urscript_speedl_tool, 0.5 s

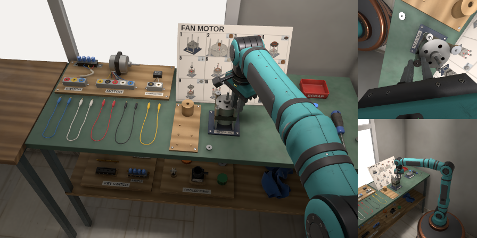R 187 751 724, 0 100 0, -51 0 86, 20. Camera 882, -1 75 67, 100 1 0

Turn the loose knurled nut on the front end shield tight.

speedl(in_tool([-0.001, 0.000, -0.002, 0.00, 0.00, 0.65]), a=5)
rq_move(255)
